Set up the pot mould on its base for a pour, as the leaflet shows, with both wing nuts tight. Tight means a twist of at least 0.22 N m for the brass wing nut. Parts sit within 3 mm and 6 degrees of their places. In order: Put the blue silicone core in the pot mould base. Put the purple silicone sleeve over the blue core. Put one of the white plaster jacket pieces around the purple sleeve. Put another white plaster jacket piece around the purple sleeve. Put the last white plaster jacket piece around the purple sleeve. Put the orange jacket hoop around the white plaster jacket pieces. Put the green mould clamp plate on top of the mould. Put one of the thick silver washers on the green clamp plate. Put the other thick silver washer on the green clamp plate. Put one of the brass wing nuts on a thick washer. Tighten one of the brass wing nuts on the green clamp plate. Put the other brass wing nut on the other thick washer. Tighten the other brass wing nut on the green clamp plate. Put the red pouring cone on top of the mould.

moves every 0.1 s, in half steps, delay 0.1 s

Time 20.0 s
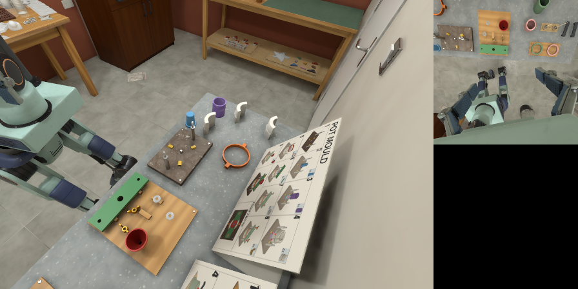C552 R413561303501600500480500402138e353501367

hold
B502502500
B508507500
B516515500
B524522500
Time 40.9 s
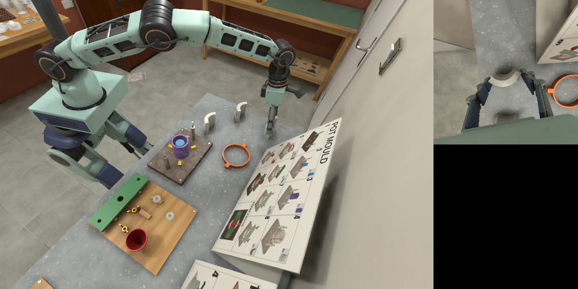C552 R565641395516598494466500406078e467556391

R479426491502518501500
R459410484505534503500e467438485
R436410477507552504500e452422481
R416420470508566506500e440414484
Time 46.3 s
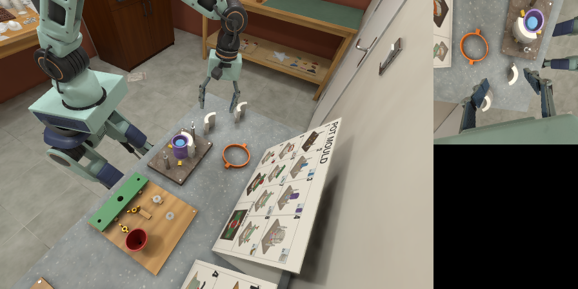C552 R508618390492600496400493506093e432514391

R569516571509418496503
R569520569507420494500
R567530570507420494500
R562538565505428495500
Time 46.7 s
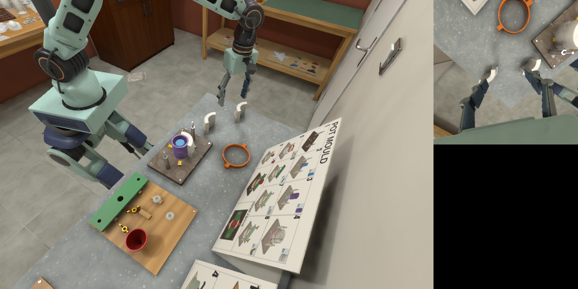C552 R525622408497600498420496440096e444522392

R545542547503448495500
R525538527503470497500
R508524508501488498500
R502508501
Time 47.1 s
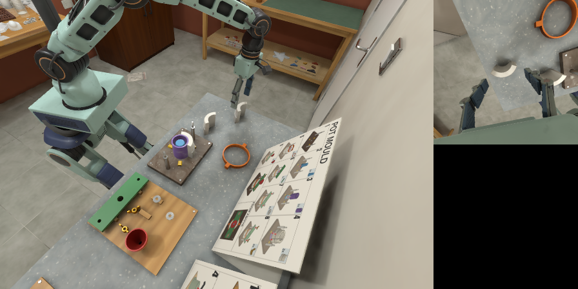C552 R533630417499600500445499416096e453532394

R500500500501500498500e498500490
hold
R500500498
R500502500
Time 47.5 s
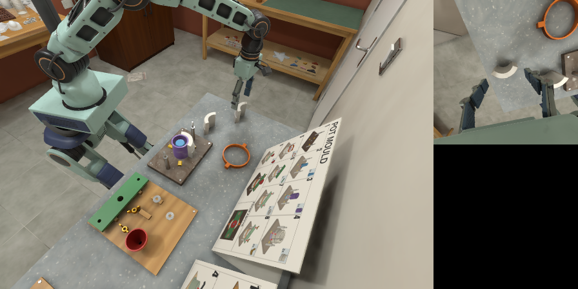C552 R533630416500600500446500416096e453532393

R500512500
R501524498498502500500
R504534499
R502540500
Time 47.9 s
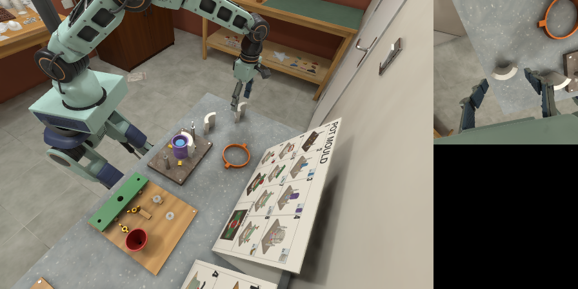C552 R533633416500600500445500417096e454533393

R500536498
R500528500500500500478
R500518500
R500508500
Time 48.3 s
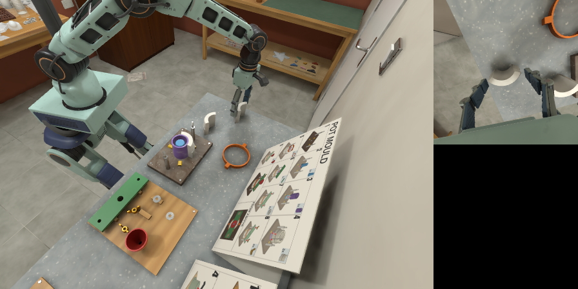C552 R534641416499600499445499417094e456536393

hold
hold
hold
R500500500500500500494
hold
